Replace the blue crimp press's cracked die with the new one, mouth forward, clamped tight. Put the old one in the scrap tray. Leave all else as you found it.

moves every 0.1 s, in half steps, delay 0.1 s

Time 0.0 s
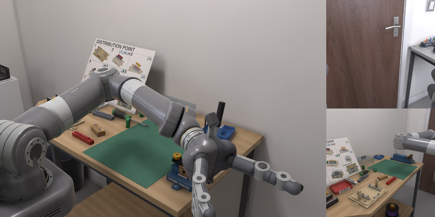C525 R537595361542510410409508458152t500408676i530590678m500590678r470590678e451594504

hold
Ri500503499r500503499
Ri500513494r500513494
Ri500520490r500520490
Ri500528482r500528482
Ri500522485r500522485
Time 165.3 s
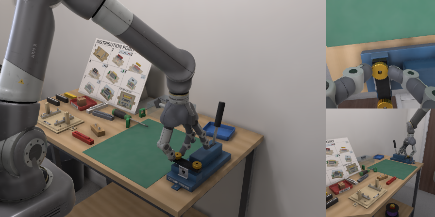C525 R511637466500600500583500556022t500475676i530596676m500521678r470601674e430513449

R498500501500608500500
R498500501500610500500t500505498
R498500501500610500500t500506498m500490497e482520551
R498500501500610500500m500489496
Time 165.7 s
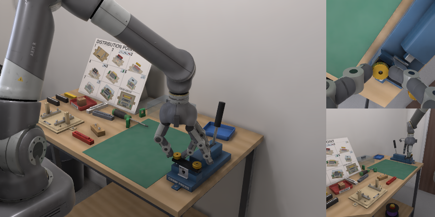C525 R511637466500600500597500476022t500476675i530595676m500522678r470601674e427515456

R498500501500610500500t500506498m500488496
R498502501500610500500e481538565
R498502501500610500500
R498500501500610500500
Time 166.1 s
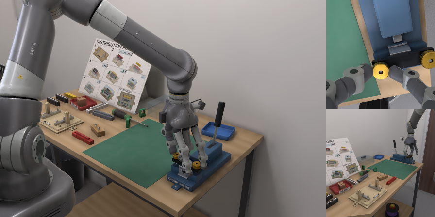C525 R511637466500600500545500411022t500477675i530595676m500522678r470601674e423522470

R498500501500610500500
R498502501500610500500
R498502501500610500500
R498500501500610500500
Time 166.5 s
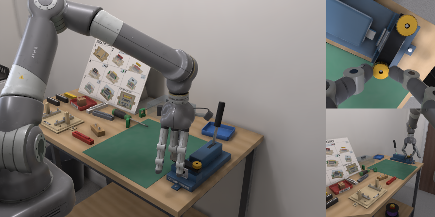C525 R511637466500600500462500408022t500477675i530595676m500522678r470601674e419534485

R500500503500610500500
R500502503501610502500
R498502501501610502500
R500500500500610500500
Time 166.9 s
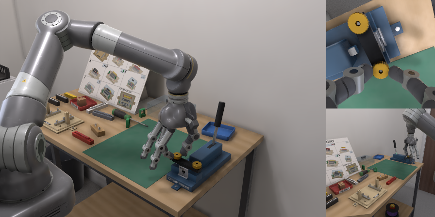C525 R511637466500600500405500469022t500476675i530595676m500521678r470601674e419551499

R500500500500610500500
R501502502501600502500t500505498m500492497
R501502502501560502500t500502499m500498499
R500500500501508502500t500499500m500501500
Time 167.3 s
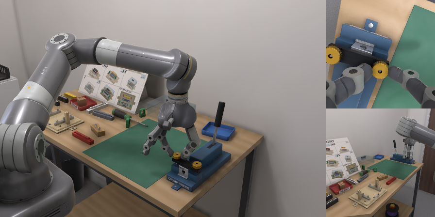C525 R511637466501600500413501549022t500476676i530595676m500521678r470601674e420569507

R500500500501450502500t500498500m500503500
R500502500500406500500t500497500m500504500
R499500498500388500500t500497500m500504500
R499500498500388500500i500502499m500503500r500502499
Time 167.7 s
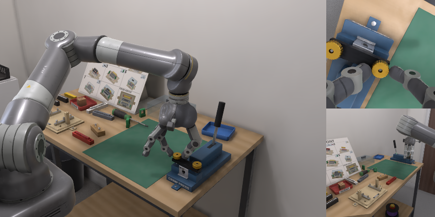C525 R511637466500600500402500522027t500473676i530595676m500523678r470601674e420563505

R502500499499390498500i500515492m500503500r500512492
R500498500499390498500t500499500i500517491r500517488
R499498498500390500500i500520488r500517488
R500500497500390500500i500516489r500513490
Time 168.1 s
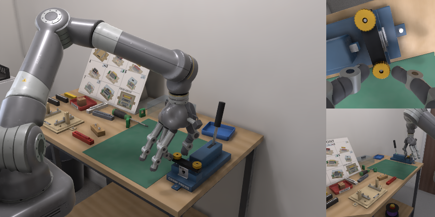C525 R511637466500600500421500439033t500471676i530606671m500527678r470610668e419545494

R500500500500390500500i500512490r500508494
R498498501500390500500i500508493r500504496
R500498500499390498500r500502498
R500500500500390500500i500505496r500502498
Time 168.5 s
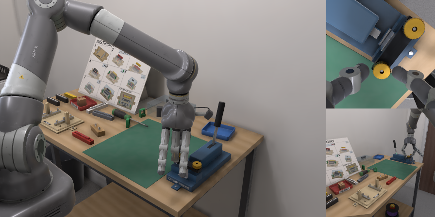C525 R511637466499600500484500401033t500471676i530621661m500528678r470623658e421529479

R500500500500390500500r500503497
R500498500502392499500i500505496r500505496
R499498498500392500500i500502498e516470443
R500500500500390500500
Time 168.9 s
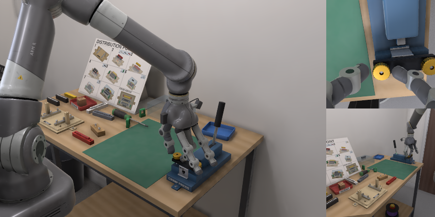C525 R511637466500600500572500431034t500471676i530624657m500528678r470621660e425519463

R501500502500390500500r500501499
R499498498500392500500i500502498
R499500498500394500500
R500500500500394500500e513492474
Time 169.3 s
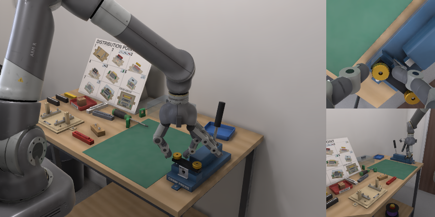C525 R511637466500600500600500499034t500471676i530623659m500528678r470625657e429514452

R501500502500394500500
R500500500500396500500
R500500497500398500500
R500500500500400500500
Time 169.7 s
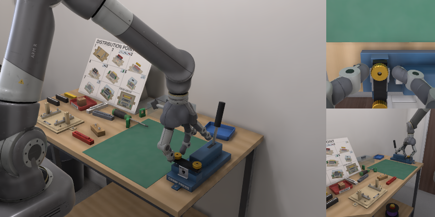C525 R511637466500600500560500580034t500471676i530623659m500528678r470625657e431512446

R500500500500400500500
R500498500500400500500
R500498500500400500500
R500500500500400500500
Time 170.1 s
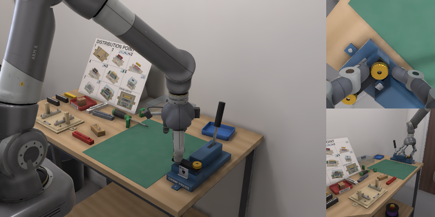C525 R511637466500600500486500599034t500471676i530623659m500528678r470625657e433511441

R500502500500400500500e505500496
R500500500500400500500
R500500500500410500500t500505500i500502498m500496500
R502500499500448500500
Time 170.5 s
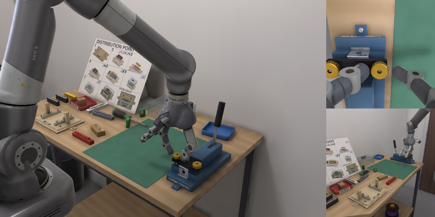C525 R511637466500600500420500560034t500471676i530623659m500528678r470625657e434511439

R500500500500484500500m500496500
Rt500501500m500499500
Rt500503499i500501499m500495499r500497503
Rt500506498i500497502m500491497r500493506
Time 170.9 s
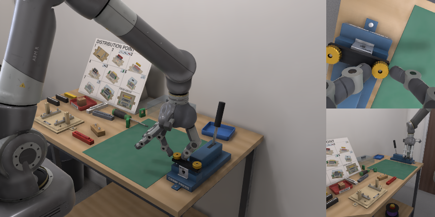C525 R511637466500600500408500540026t500474676i530622660m500524678r470625657e435511438

Rt500507498i500493506m500490497r500493506
R500500500500510500500t500508498i500492506m500490497r500492506
R500498500500548500500i500494504r500492506
R500498500500584500500i500495503r500492506
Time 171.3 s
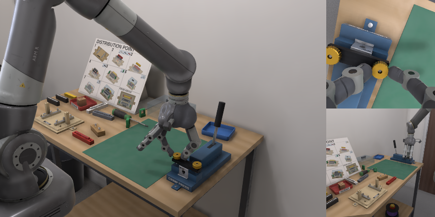C525 R511637466500600500410500543022t500475676i530614666m500521677r470618663e435511438

R498500501500598500500t500508498i500493504r500492505
R498500501500600500500i500492505r500492505
R498500501500600500500i500492505r500492505
R498500501500600500500i500493504r500492505e492504519
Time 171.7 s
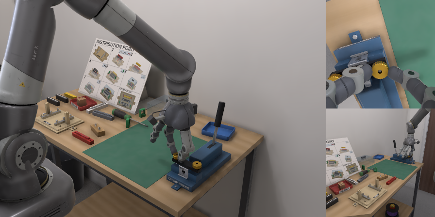C525 R511637466500600500451500587022t500475676i530608670m500521677r470609669e434511440

R498500501501600502500
R498500501501604502500
R498500501500604500500
R497500503500604500500i500498501e487506526
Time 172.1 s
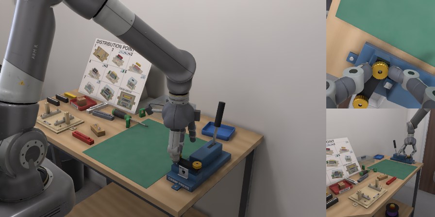C525 R511637466500600500527500596022t500475676i530600674m500521677r470601674e432512444

R497500503500604500500
R498500501500606500500
R498500501500606500500
R500500503500608500500
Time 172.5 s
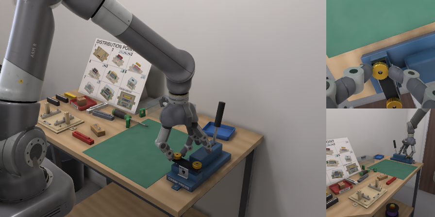C525 R511637466500600500593500537022t500476676i530598675m500521677r470600675e430513450

R500500503500608500500e484516544
R498500501500610500500t500506498i500499500m500492497
R500500503500610500500
R500500503500610500500t500505498i500498500e481530562
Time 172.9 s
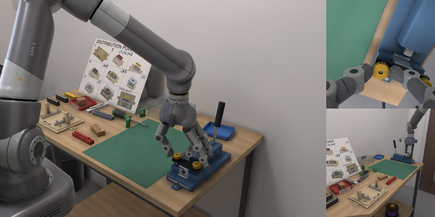C525 R511637466500600500589500455022t500477676i530598675m500522678r470600675e426516459

R498500501500610500500t500506498i500497501m500489497
R498500501500610500500m500488496
R500500500500610500500
R500500500500610500500
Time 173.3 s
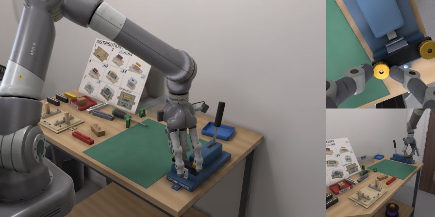C525 R511637466500600500535500406022t500477675i530595676m500523678r470600675e422524473

R498500501500610500500e487566575
R498500501500610500500
R498500501500610500500
R500500500500608500500
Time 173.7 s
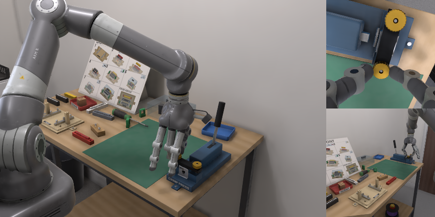C525 R511637466500600500442500418022t500477676i530594676m500522678r470600675e419538489

R500500500500608500500
R498500501500610500500
R498500501501610502500
R500500500501610502500
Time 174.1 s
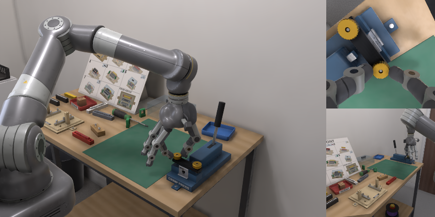C525 R511637466501600500401501490022t500476676i530594676m500521677r470600675e419556501

R500500500500596500500
R500500500500552500500
R500500500501514502500
Rm500491497
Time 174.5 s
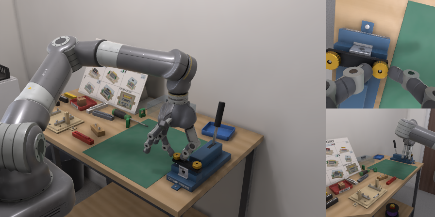C525 R511637466501600500415501553022t500476676i530594676m500521677r470600675e421570508

hold
hold
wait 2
Rt500505498m500494498
R500500500500494500500t500501500m500499500
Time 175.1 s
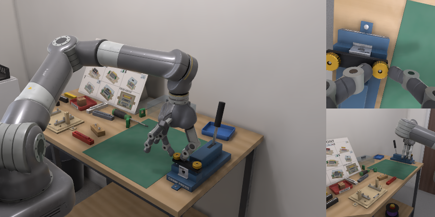C525 R511637466500600500415500553022t500476676i530594676m500521677r470600675e421570507

R500500500500454500500t500499500m500501500
R498500501500412500500t500497500m500502500
R498500501500396500500t500496500m500503500
R500500500500392500500t500496500m500504500
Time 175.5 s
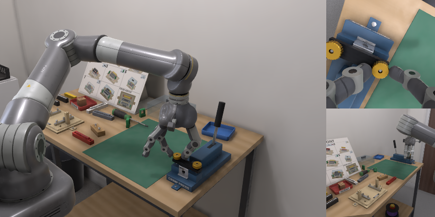C525 R511637466500600500402500521025t500474676i530594676m500523678r470600675e420562504

R500498500500392500500t500496500i500502499r500502499
R500498500499394498500t500498500i500515492m500503500r500513492
R500498500499394498500i500517491r500518488
R499500498500396500500i500517490r500517488
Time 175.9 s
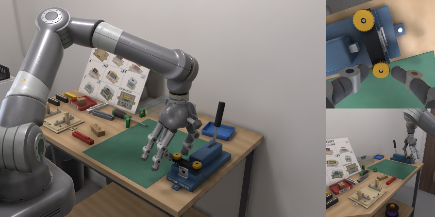C525 R511637466500600500419500441033t500470676i530598675m500526678r470603673e419545494

R500504497500412500500i500516489m500501500r500511491
R500508497500434500500t500505500i500515489m500496501r500510492
R500506500500464500500t500506500
Rm500495500
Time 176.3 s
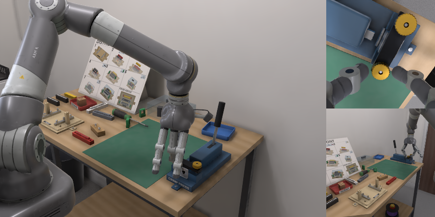C525 R511638466500600500474500403033t500470676i530619662m500527678r470620660e420533483

Rt500506500m500494500
R500500500500504500500t500501499m500497499
Rt500515494i500498502m500476490r500498501
Rt500529486i500494505m500456476r500495504
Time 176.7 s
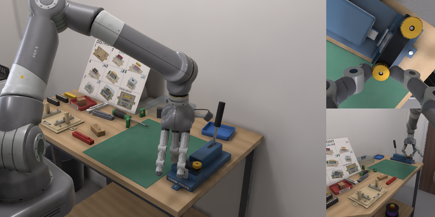C525 R511638466500600500479500402025t500475676i530624657m500523679r470624657e421532483

R500498500500502500500t500539479i500493506m500445463r500492507
R500498500500508500500i500492506r500493506
R500498500500536500500t500538479i500492506m500446463r500494504
R500498500502564499500i500492506r500494504
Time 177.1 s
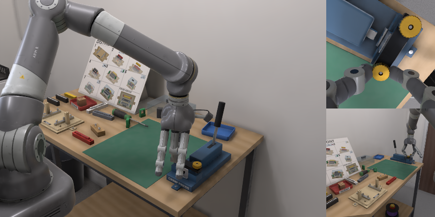C525 R511638466500600500476500403020t500477675i530619662m500521677r470616665e421533483

R500498500500576500500i500492505
R499498498500578500500i500492505
R499498498500578500500i500492505r500503498
R499496498500574500500t500529486i500495503m500456475r500503498
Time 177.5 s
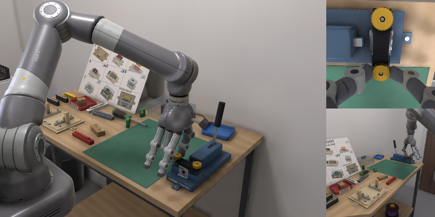C525 R511638466500600500428500431019t500478675i530608670m500521677r470605672e419543493

R499498498500546500500t500510496i500501500m500484494r500501499
Rt500499500i500505497m500501500r500501500
R499498498502502499500t500498500m500502500
R500498500500496500500t500498500m500503500
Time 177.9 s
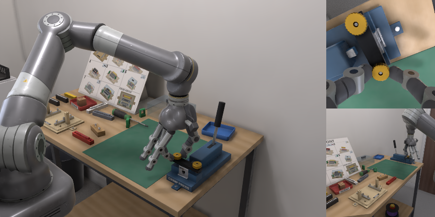C525 R511638466500600500408500460022t500476675i530607671m500521678r470603674e419550498

R500498500500466500500t500497500i500501499m500503500r500501499
R499500498500434500500t500495500i500508494m500505500r500510493
R499500498500420500500t500495500i500511491r500514490
R500500500500418500500t500497500i500512491r500514490
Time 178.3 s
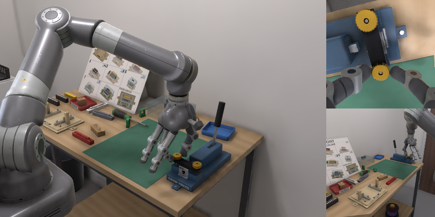C525 R511638466500600500421500438029t500473675i530610668m500525678r470606671e419544494

R500500500500418500500i500509493r500512491
R500498500500424500500t500503500i500507495m500496500r500508493
R500498500500456500500t500507500m500494500
R500500500500488500500t500509498i500499501m500485496r500501499
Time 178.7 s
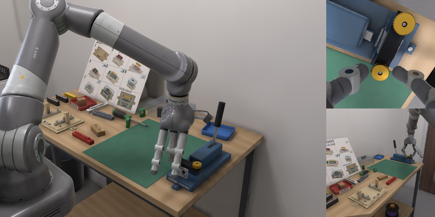C525 R511638466500600500473500404034t500470675i530623658m500528678r470622660e420533484

Rt500502500i500499500m500498500r500503497
R500500500t500502500i500501499m500497499
Rt500516494i500500499m500475489r500501499
R500500500500502500500t500531486i500498502m500455475r500498502
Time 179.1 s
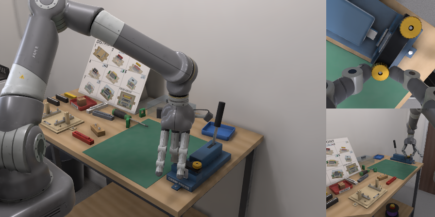C525 R511638466500600500478500402025t500475675i530621661m500522678r470621661e421532483

Rt500537480i500494505m500447465r500494505
R500498500500508500500i500493505r500493506
R500498500500536500500t500537480i500493505m500448465r500492506
R500498500500564500500i500494504r500494504
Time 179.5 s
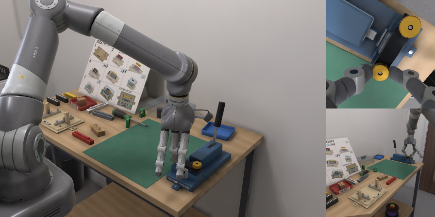C525 R511638466500600500475500403019t500477674i530615665m500520676r470616665e421532483

R500498500500578500500i500493505r500495504
R500498500500580500500i500492505r500496503
R500498500500578500500i500494504r500495503
R500498500502572499500t500528487i500499500m500458477r500497501
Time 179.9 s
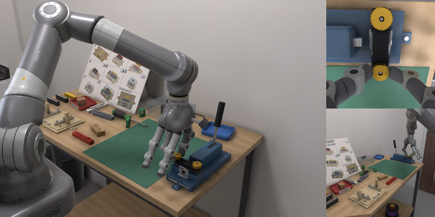C525 R511638466500600500428499431019t500477674i530607671m500520676r470609670e419543493

R500498500502546499500t500510496i500503498m500484494r500501499
R500498500500516500500t500499500i500504498m500500501
Rt500498500m500501500r500504498
R500498500500494500500t500497500m500502500
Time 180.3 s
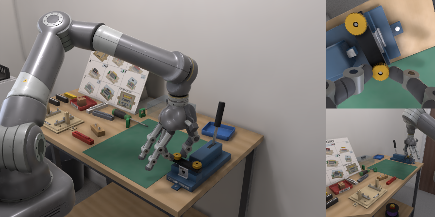C525 R511638466500600500408500460022t500476675i530607671m500521677r470607670e419550498

R500500500500466500500t500497500m500502499
R499500498500434500500
R500498497500420500500t500499500
R502500499500418500500
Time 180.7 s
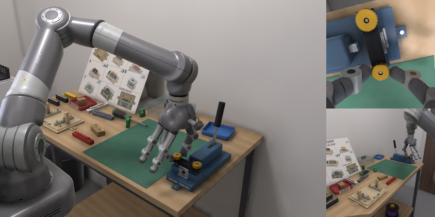C525 R511638466500600500422500438027t500473675i530608670m500524677r470610669e419544494

R501500502500420500500t500499500i500508494m500502500r500507495
R498500501500426500500t500502501i500516487m500499501r500515488
R498498501500454500500t500503501m500498501
hold
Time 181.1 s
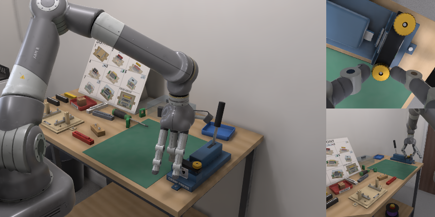C525 R511638466500600500472500404029t500473675i530614666m500525677r470615665e421533484

R500500500t500504500m500496500
Rt500505500m500501500
Rt500506498m500490497
R500500500500504500500t500521491i500494505m500468485r500497502
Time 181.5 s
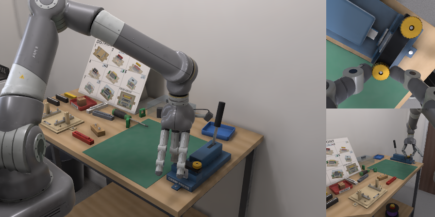C525 R511638466500600500478500402025t500475676i530624657m500523678r470624658e421532482

Rt500534482i500493506m500450469r500493506
R500500500502506499500t500537479i500492506m500446464r500492507
R502500499502534499500t500537479i500492506m500446464r500492506
R502498499500566500500i500492506m500446465r500492506
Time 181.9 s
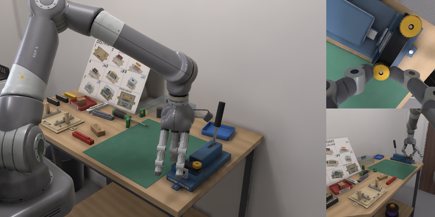C525 R510638466500600500475500403020t500478675i530618662m500521677r470619662e420532483

R502498499498578501500i500492505r500492506
R503498497500580500500i500492505
R503498495500582500500t500536480i500492505
R502498496500576500500t500528486i500495503m500457476r500500499
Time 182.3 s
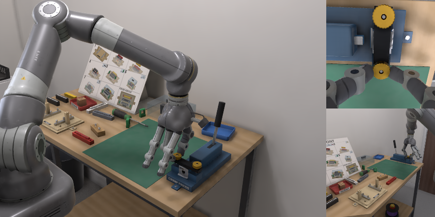C525 R510638466500600500435500424019t500478675i530610668m500521677r470608670e419542492

R501498494500548500500t500510496i500501500m500484494r500499500
R501498494t500499500i500505497m500500501
R501498494500506500500t500498500m500502500r500501500
Rt500498500m500503500
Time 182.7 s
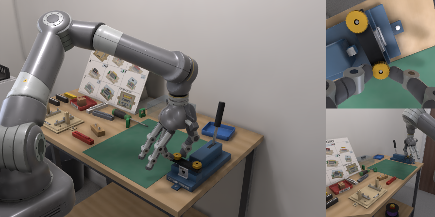C525 R510638466500600500409500459021t500477675i530607670m500521677r470607670e419549497

Rt500497499i500501499m500503499
hold
hold
Rt500499500i500502499m500501500r500502499
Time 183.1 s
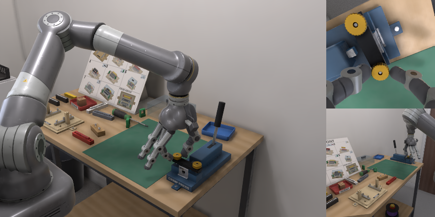C525 R511638466500600500408500461027t500474675i530609668m500524677r470608670e419549497

R500498500t500498501i500508494m500502501r500508494
R503480497500496500500i500511492m500502501r500511492
R506462495500488500500t500498501i500511492m500502501r500508494
R515468487500470500500t500498501i500508494
R525484480500448500500i500505496r500505496
